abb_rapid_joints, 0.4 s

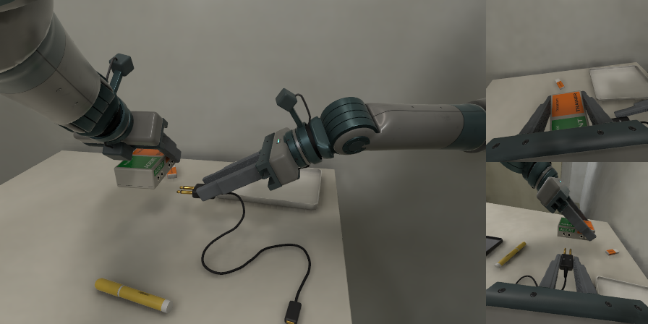R joints 26 0 -60 82 -8 -39 -145, 640 217 83, 69 54 -47, 62 -79 0, 31. L joints 63 44 -92 70 -50 23 -64, 770 243 115, 48 -62 -62, -79 -62 0, 70. Torso joints 867. Camera 207 529 372, 67 -61 -41, -68 -73 -1
T_ROB_R: MoveAbsJ [26.2,-0.2,-59.9,82.0,-8.0,-39.3,-145.0], vmax, fine, tool0;
T_ROB_R: g_MoveTo 30.8;
T_ROB_L: MoveAbsJ [63.3,44.4,-92.2,69.9,-50.2,23.3,-64.2], vmax, fine, tool0;
T_ROB_L: g_MoveTo 69.8;
Set_torso [867.0];

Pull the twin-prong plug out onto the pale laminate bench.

T_ROB_R: MoveAbsJ [24.2,-1.1,-58.4,71.4,-12.0,-28.4,-143.2], vmax, fine, tool0;
T_ROB_R: g_MoveTo 0.0;
T_ROB_L: MoveAbsJ [63.4,44.4,-92.4,70.0,-50.3,23.3,-64.1], vmax, fine, tool0;
T_ROB_L: g_MoveTo 59.5;
